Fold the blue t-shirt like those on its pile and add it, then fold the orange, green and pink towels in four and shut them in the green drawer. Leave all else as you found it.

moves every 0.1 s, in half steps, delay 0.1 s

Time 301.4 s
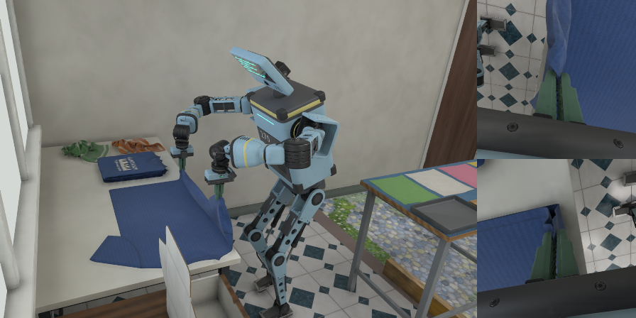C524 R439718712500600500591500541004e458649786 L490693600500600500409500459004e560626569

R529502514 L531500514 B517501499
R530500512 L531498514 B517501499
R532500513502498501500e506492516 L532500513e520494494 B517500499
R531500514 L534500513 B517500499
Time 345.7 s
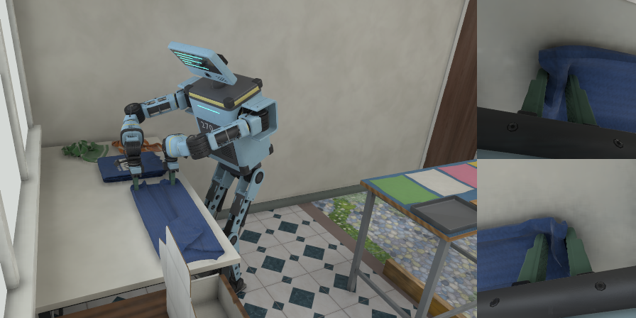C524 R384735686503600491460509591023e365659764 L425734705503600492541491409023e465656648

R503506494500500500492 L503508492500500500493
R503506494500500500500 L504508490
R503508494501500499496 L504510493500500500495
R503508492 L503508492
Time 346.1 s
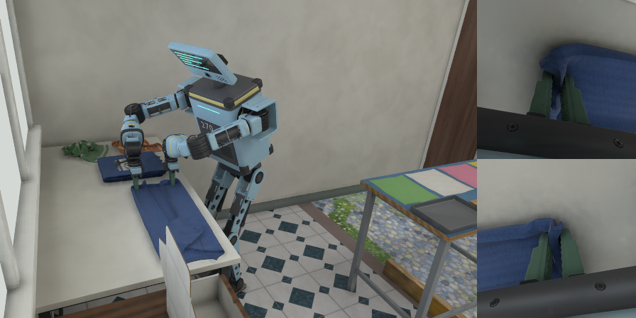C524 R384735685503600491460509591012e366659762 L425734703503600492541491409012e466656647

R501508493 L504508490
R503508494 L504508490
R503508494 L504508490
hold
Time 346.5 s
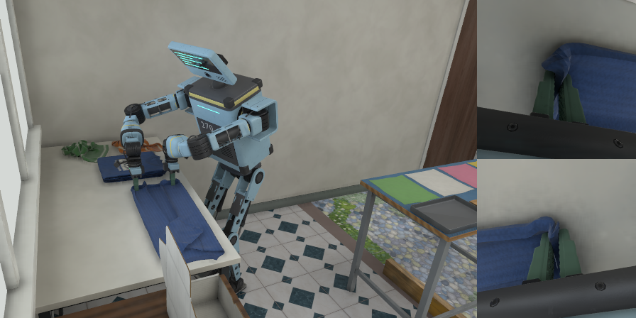C524 R385735683504600492460509591009e366660761 L426734702503600492541491409007e467656646

hold
R501508499
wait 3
R501496499501500501500 L503496497503500500500
R501482499506500503500e499482490 L501482496504500501500
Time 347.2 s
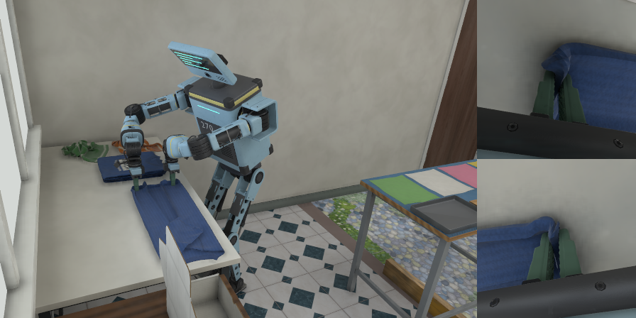C524 R385735683504600492460509591009e366660760 L426734702503600492541491409007e467656646

R501462493507500504500 L501462493506500503500
R504446490507500504500 L503444492507500501500
R507442490508500503500 L506440492507500501500
R506440486507500501500 L506442489507500501500e517466472
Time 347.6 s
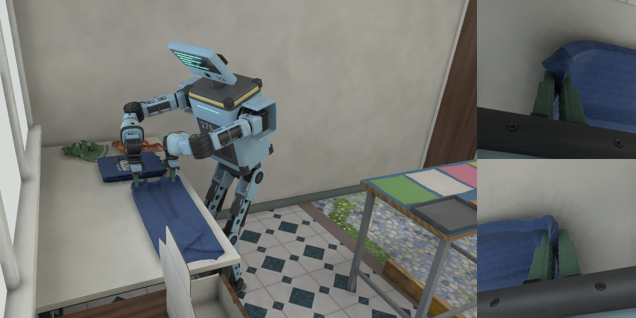C524 R385728682501600496459504591007e366655758 L427727700502600496541496409007e469652642

R508442483504500501500 L507442484504500501500e517464475
R508444480 L507444482e516464476
R513446476503498500500 L510446479e518468476
R513450473 L513448473e523470475
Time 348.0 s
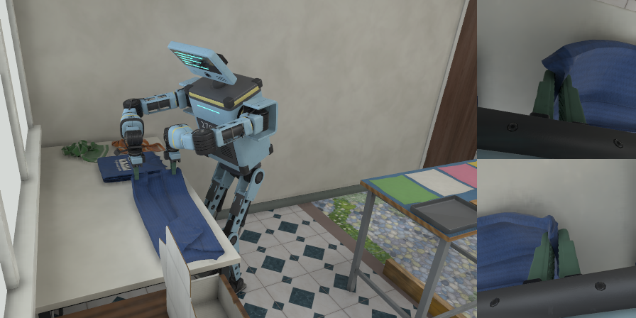C524 R387715678500600499459501591007e366649753 L428714697500600499541499409007e473644636

R514448469500500500500 L514448469e527466473
R514450469 L514452469e527470473
R514450469 L514452469e528470475
R514454469 L514454469e528472475
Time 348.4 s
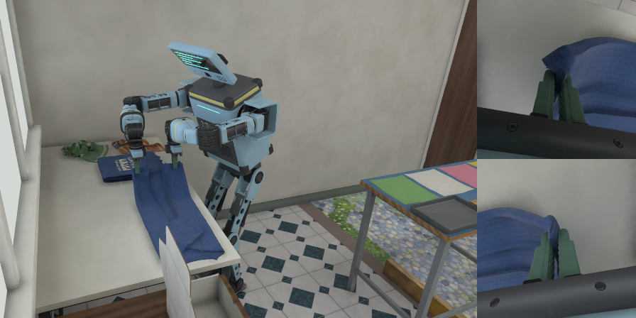C524 R390704672500600500459500591007e368644747 L431703691500600499541499409007e478638631

R513462473 L511462472
R510476482 L510476479
R504484490 L504484490
hold
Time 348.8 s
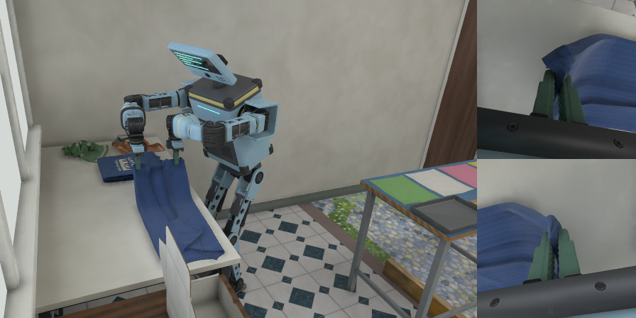C524 R392696667500600500459500591007e371640741 L434695685501600500541499409007e483633626

hold
hold
hold
hold
hold
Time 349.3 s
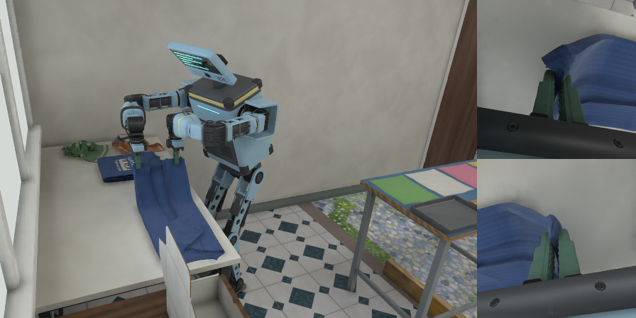C524 R393695666500600500459500591007e371640741 L434694685501600499541499409007e483632626

R500500500
hold
L500500500501500501500
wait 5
B501502500
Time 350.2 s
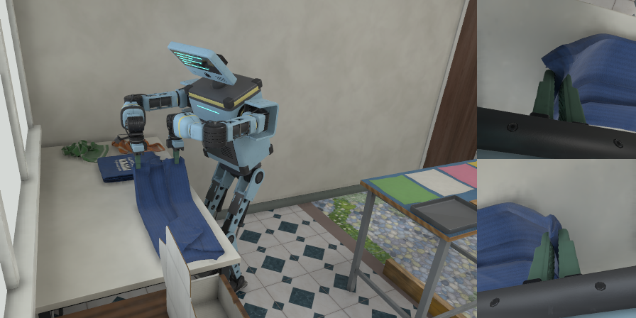C524 R393695666500600500459500591007e371640741 L434694685500600500541500409007e484633626

B502506500
B504510500
B505514500
B506517500
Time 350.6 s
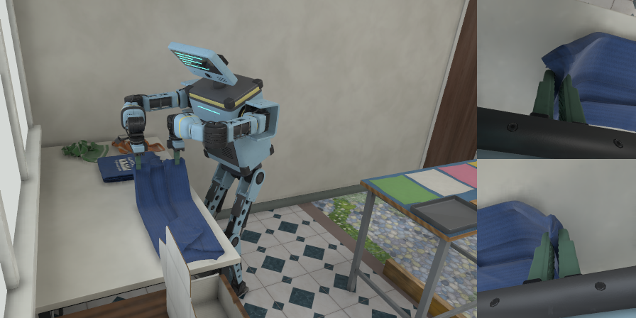C524 R394695664500600500459500591007e372640739 L435694682500600500541500409007e485633624

B507520500
B508523500
B509526500
B510529500
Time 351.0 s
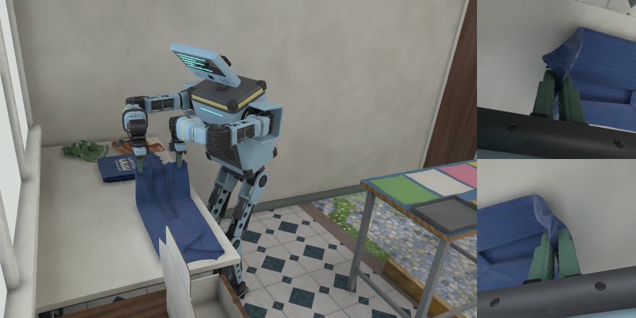C524 R398695655500600500459500591007e376640731 L439694674500600500541500409007e488633616

B511531500
B512533500
B513535500
B513536500
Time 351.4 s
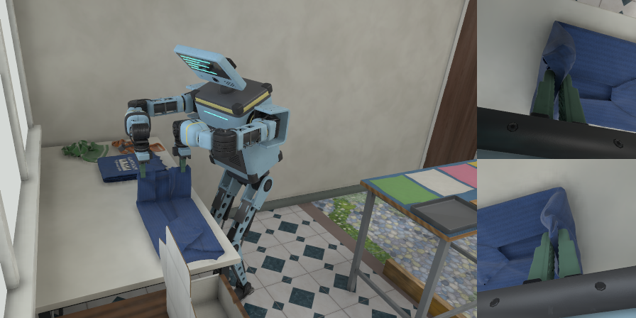C524 R404695642500600500459500591007e382640718 L445694661500600500541500409007e494633603

B514537500
B514539500
B514539500
B514539500
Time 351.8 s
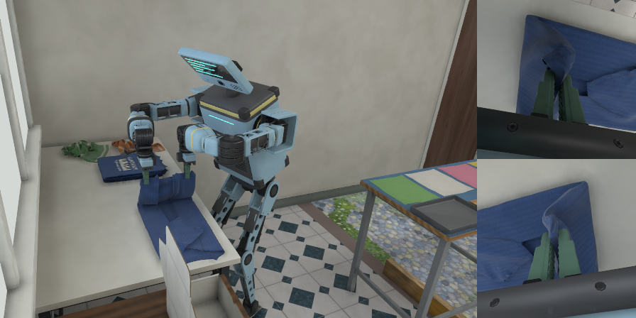C524 R411695626500600500459500591007e389640702 L453694645500600500541500409007e502633588

B514539500
B514539499
B514538499
B513537500
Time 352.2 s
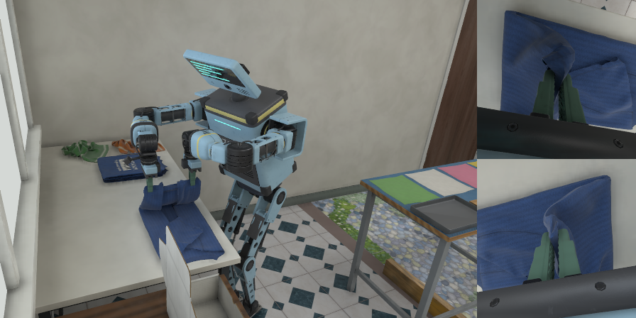C524 R419695610500600500459500591007e397640686 L460694629500600500541500409007e509633571

B512535500
B512533500
B512532500
B511529500
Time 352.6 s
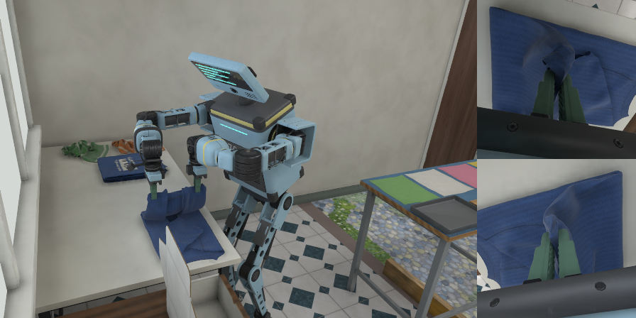C524 R426695595500600500459500591007e404640672 L467694614500600500541500409007e516633557

B509527500
B508524500
B507521500
B506517500
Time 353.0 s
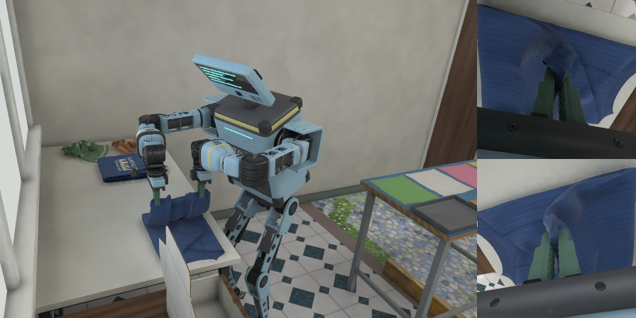C524 R431695585500600500459500591007e409640660 L472694603500600500541500409007e521633545

B505514500
B504510500
B503507500
hold
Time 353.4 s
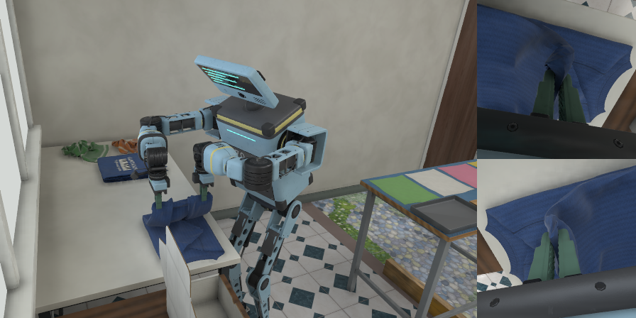C524 R434695579500600500459500591007e412640654 L475694598500600500541500409007e524633539

hold
hold
hold
hold
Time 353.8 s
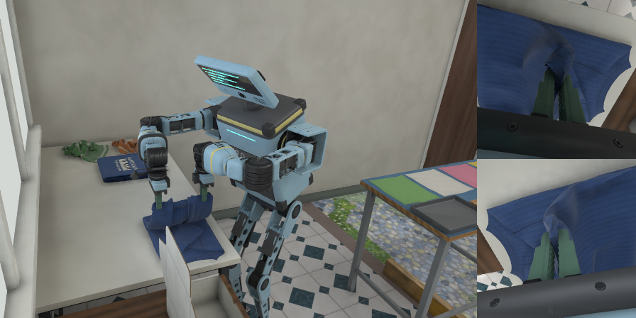C524 R433695579500600500459500591007e412640654 L475694598500600500541500409007e525633539

hold
hold
hold
R503508492 L503508492
R506516483 L506516483
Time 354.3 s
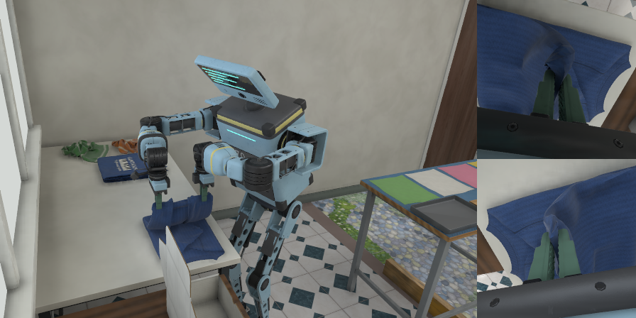C524 R434695579500600500459500591007e412640654 L475694598500600500541500409007e525633539

R510526473 L510526473
R513532467 L514532466
R516538465 L514538466
R513538465 L514538466
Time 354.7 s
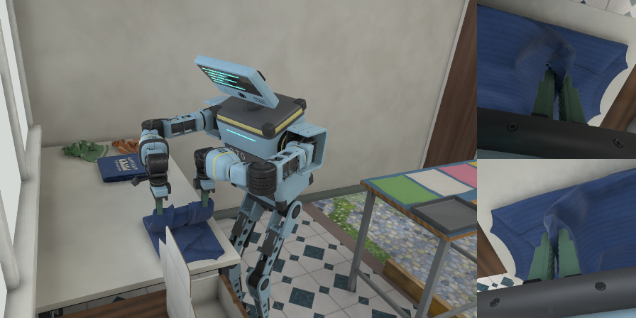C524 R435700574500600500459500591007e415642649 L477699593500600500541500409007e529636536

R513538467 L513540467
R511540469 L511540469
R513542470 L513542470500498500500
R511544472 L511542472
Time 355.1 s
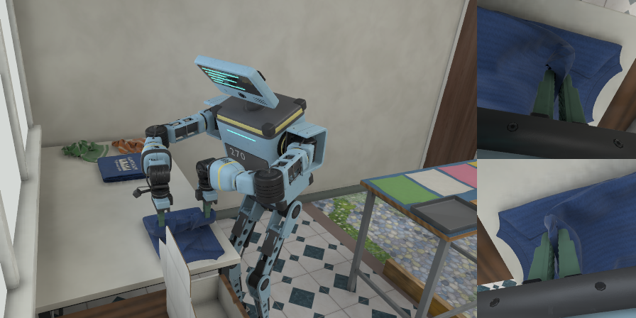C524 R438708567500600500459500591007e421647642 L479708585500600500541500409007e535640532

R510544473 L511544472e520516491
R511546475 L511546475
R510546476 L510546476
R508544477 L510544479
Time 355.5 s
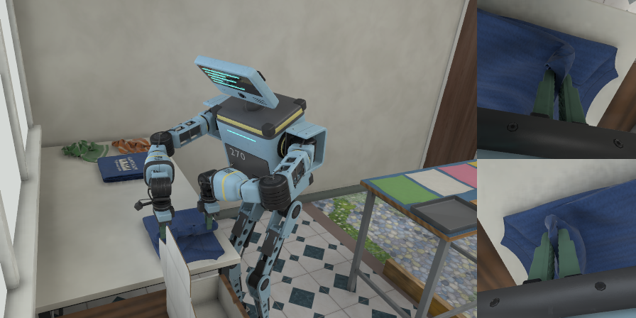C524 R441718561500600500459500591007e428652636 L482717579500600500542500409007e539645530

R508538483 L510536482
R506528489 L506526489
R503514494 L503514494
hold
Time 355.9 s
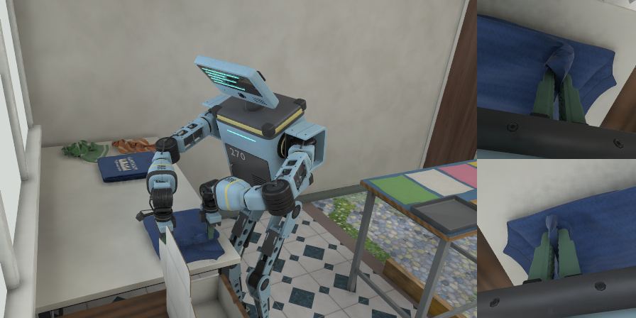C524 R443726557500600500459500591007e433657632 L483725576500600500542500409007e542649530

L500500500
hold
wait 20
R501502493 L503502494
R503504489500500500509 L504504490500500500508
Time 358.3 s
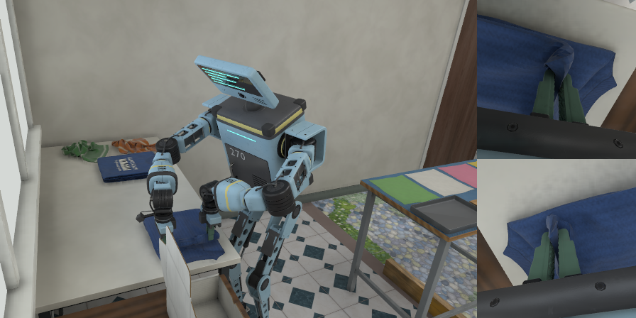C524 R443727557500600500459500591007e434657632 L484726575500600500542500409007e542649530

R504504490 L506504492
hold
L500500500
R500500500
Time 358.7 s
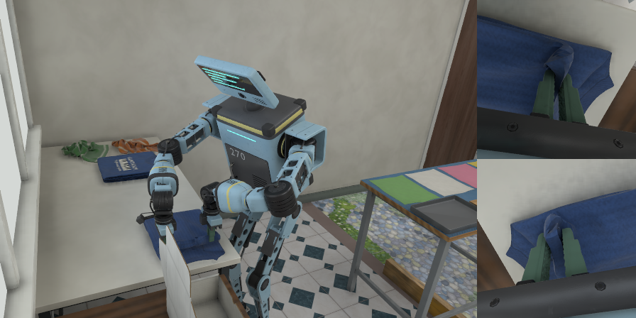C524 R443727555500600500459500591016e436657631 L484726574500600500542500409007e544649529

hold
hold
hold
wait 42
R500500500500500500516 L500500500500500500517
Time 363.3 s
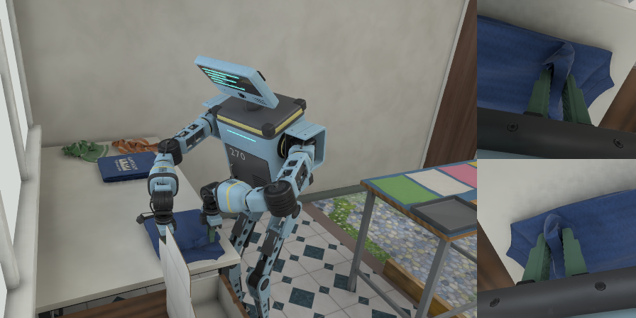C524 R443727555500600500459500591016e436657631 L484726574500600500542500409015e544649529

hold
hold
hold
R500500500500500500517 L500500500500500500517
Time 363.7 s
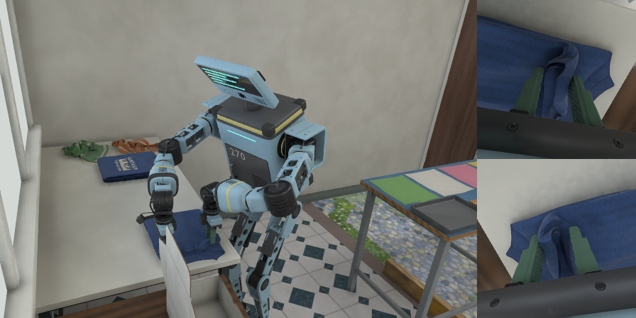C524 R443727555500600500459500591032e436657631 L484726574500600500542500409032e544649529

hold
hold
hold
R500500500500500500515 L500500500500500500515
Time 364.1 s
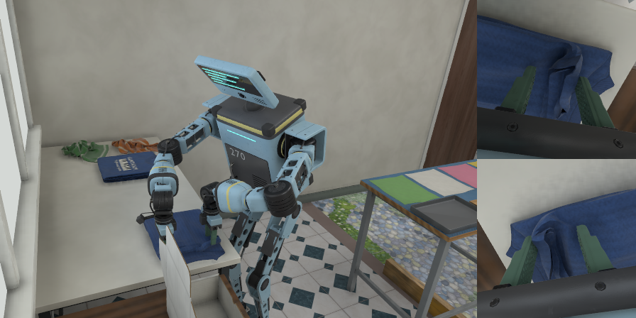C524 R443727555500600500459500591049e436657631 L484726574500600500542500409049e544649529

R500504500 L500504500
R499510501500500500507 L501510501500500500506
R500516503e503500500 L501514504
R499514501 L501514504
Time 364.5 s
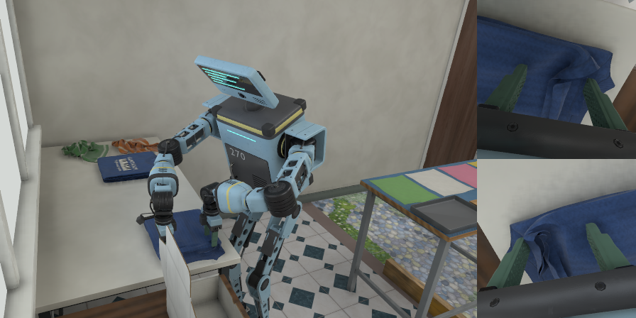C524 R443728555500600500459500591070e436658631 L484727574500600500542500409069e544650529

R499506501 L500510503
hold
R500500500
hold
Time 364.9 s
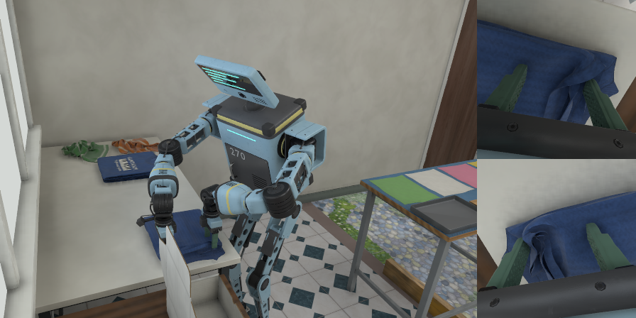C524 R443730555500600500459500591070e436658631 L484729575500600500542500409069e543651530

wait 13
R499500501 B500501500
R497500503 L499500504 B501502500
R496500507 L496500507 B501504500
R494500511 L493500510 B502506500
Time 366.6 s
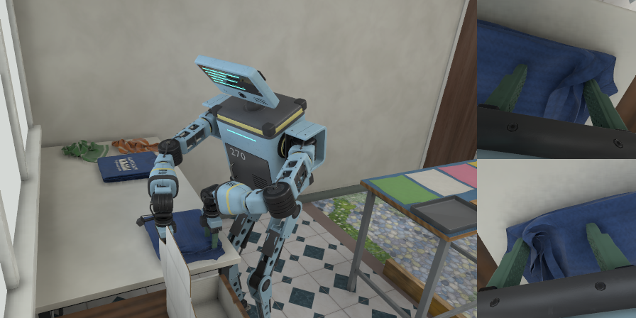C524 R443730555500600500459500591070e436658631 L485729575500600500542500409069e543651530

R492500514 L493500513 B503508500
R492500517 L492500517 B503509500
R490502518 L490500521 B503511500
R489500523 L489500523 B504512500
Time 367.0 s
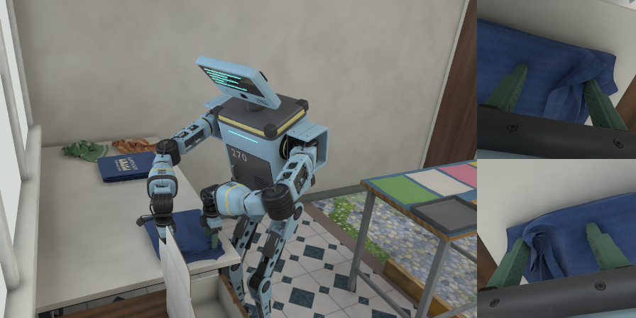C524 R443730555500600500459500591070e434658631 L484729574500600500542500409069e542652528

R487500524 L487500524e475498511 B504513500
R487500524 L487500524 B504514500
R486500525 L487500527 B505515499
R486498528 L486500528 B505515499
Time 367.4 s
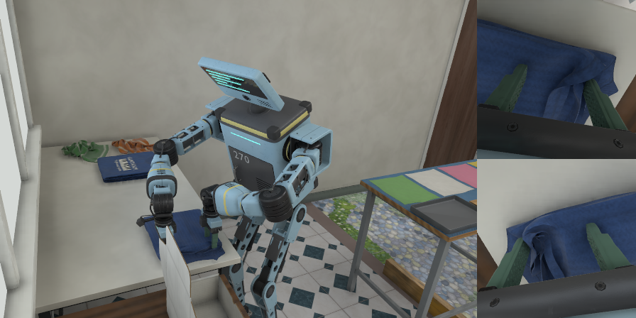C524 R443730555500600500459500591070e432658630 L485729575500600500542500409069e540652525

R486500528 L485500530 B505515500
R486500528 L486500528 B505516500
R486500528 L486500528 B505516500
R486500525 L486500525 B504515500
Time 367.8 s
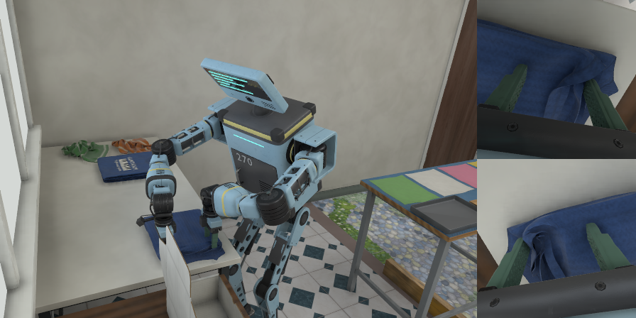C524 R443730555500600500459500591070e430658630 L485729574500600500542500409069e538653522

R486500525 L486500525 B504514500
R486500525 L486500525 B504513500
R489500523e483492520 L489500523 B504512500
R492502520 L490500518 B504511500
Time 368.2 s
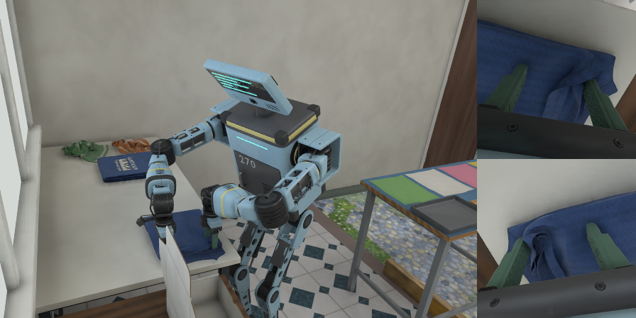C524 R443730555500600500459500591070e429658630 L485729574500600500542500409069e536655520

R492500517 L492500517 B503509499
R493500513 L492500514 B502507500
R493500513 L494500511 B502506500
R497500508 L497500508e492494506 B501504500
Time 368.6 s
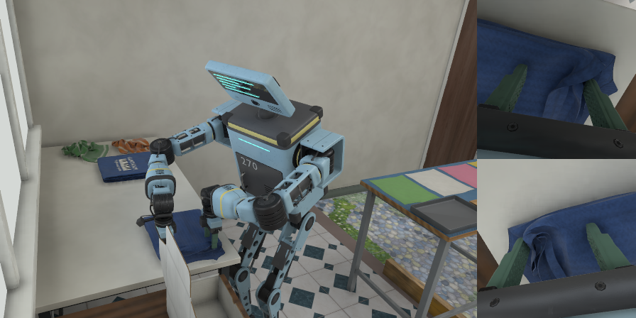C524 R443730555500600500459500591070e428657629 L485729574500600500542500409069e535656518

R499500504 L499500504 B501503500
R499500501
hold
hold
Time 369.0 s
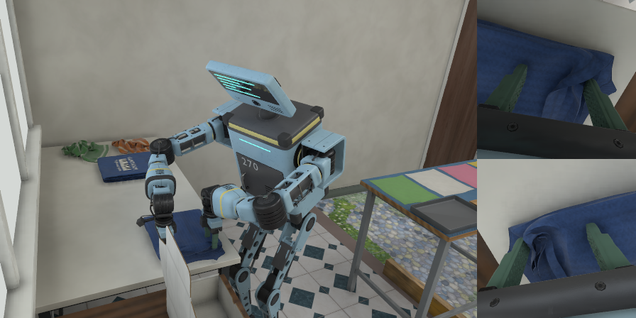C524 R443730555500600500459500591070e428657629 L485729574500600500542500409069e535655518

hold
hold
R504500490 L504500490
R510502482 L508502480
R517502469 L514502469
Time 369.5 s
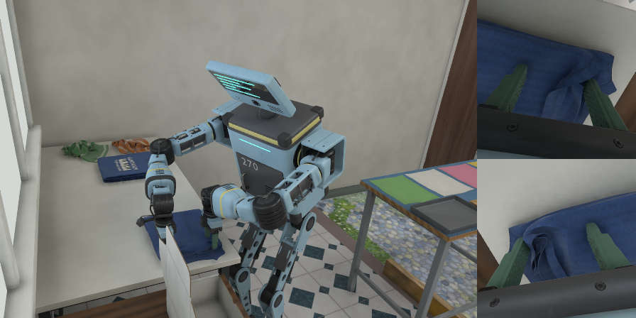C524 R443730554500600500459500591070e428657628 L485729573500600500542500409069e535655517

R518502462 L518502462
R521500459 L520500458
R523500458 L521502456
R521500456 L521502456
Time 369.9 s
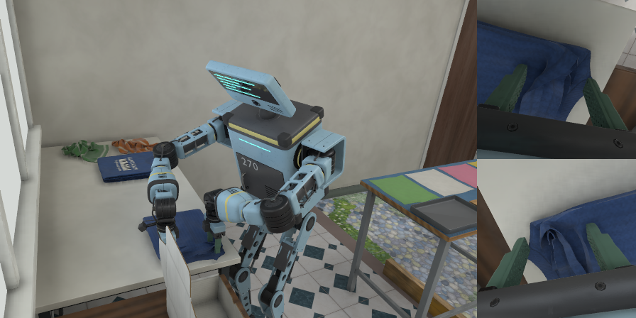C524 R447730547500600500459500591070e434658621 L489730566500600500542500409069e541654513

R520500458 L521500459
R515494465 L518492465e527484482
R513484473 L514484475
R504468484 L510470487
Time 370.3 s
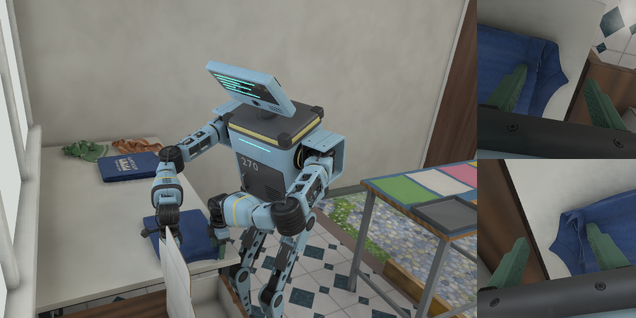C524 R451730538500600500459500591070e441658613 L493729557500600500542500409069e549652508

R497458497 L506460500
R492460509 L501460513
R487468518e475478520 L499468524
R482482530e469484528 L492482534
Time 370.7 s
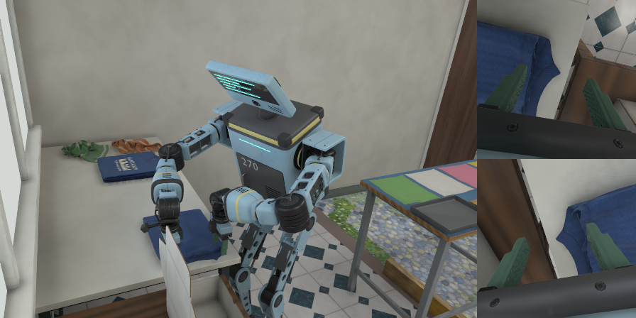C524 R451722537500600500459500591070e440655612 L494722557500600500542500409069e550648506

R477492537e468492535 L486492540
R479498533e473498533 L487498535
R486498523e482498521 L490498527
R494500511 L496500513
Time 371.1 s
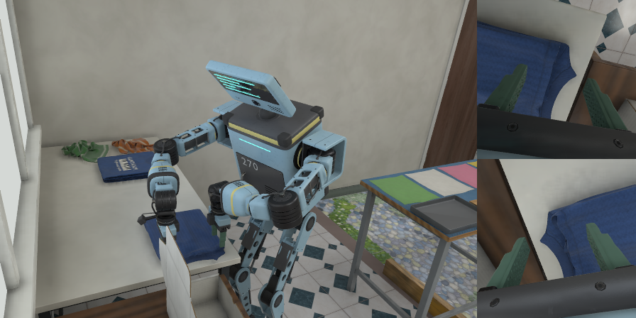C524 R447720543500600500459500591070e434652619 L492719564500600500542500409069e545647509

hold
hold
L500500500
hold
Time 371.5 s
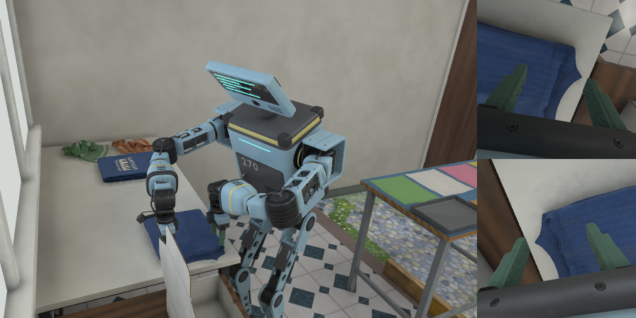C524 R446720545500600500459500591070e432652620 L492719566500600500542500409069e543648510

R501506499501500501500 L501506501501500501500
R503512500504498501500 L503512500504500501500
R506520500508498503500 L506520497507500504500
R506524500510500504500 L506524497509500506500
R506528500511500506500 L507528499511500506500
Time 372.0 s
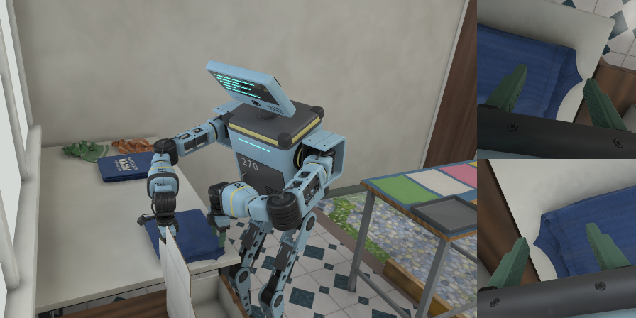C524 R447722545499600503459497591070e434653618 L492721566499600503542503409069e545650509

R504528501511500506500 L506526500511500506500
R504528501511500506500 L503526500511500506500
R503528503510500504500 L501528501510500504500
R501530501506500503500 L501530501506500503500e510514499
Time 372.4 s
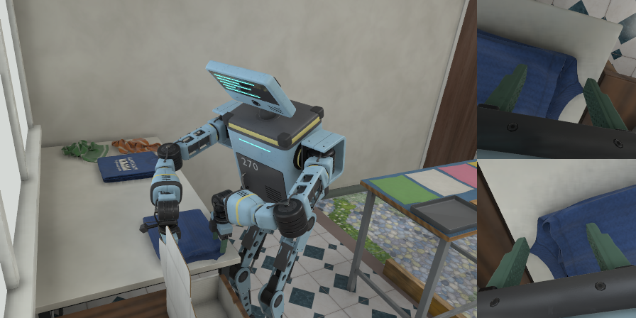C524 R448728545495599512459487590070e439656613 L493727565495599511541512410069e551655507

R500528500 L500528500
R500522500 L500522500
R500516500 L500516500
R500508500 L500508500
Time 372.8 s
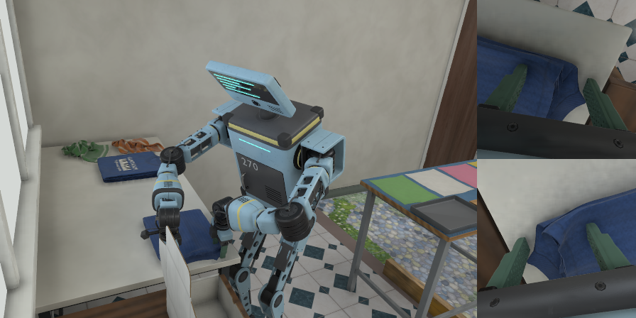C524 R448734545494599514459485590070e442659612 L493733565493599514541515410069e552658508

hold
hold
R499508501503500500497 L499506501503500500497
R499508501503500500492
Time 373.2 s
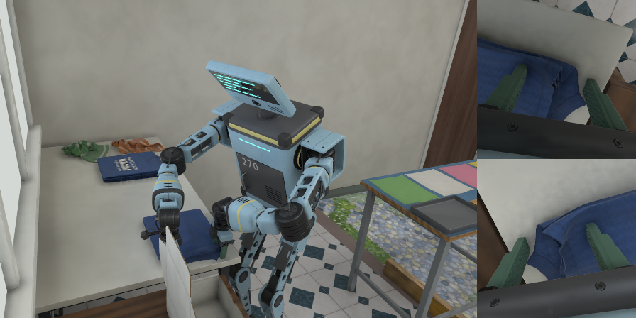C524 R448734545494599513459485590070e442659612 L493733566494599513541515410069e552658508

R499508504504500501500 L497504506506500503493
R496508507506500503486 L496504510506500503488
R496508510 L496504510506500503500
R494506514507500501486 L494504509506500503492
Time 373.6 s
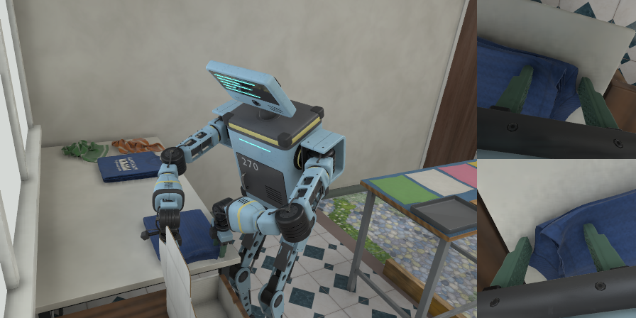C524 R448734545493599515459484590058e443659611 L493734566493599515541516410056e552658508

R493506516508500503500 L494504511507500504500
R493506513508500503490 L494504511507500504493
R493506513508500503490 L494504511508500503500
R493506513508500503495 L494502509508500503494
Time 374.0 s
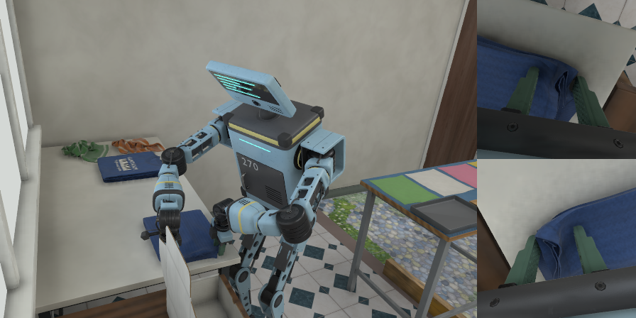C524 R447734547492598518459480589042e443659611 L493734567491598518541520411043e553659508

R493506513507500504500 L493504510507500504500
R494506511506500503494 L494502509506500503494
R493506513507500501500 L496502510
R494504511507500501493 L494502509504500501493
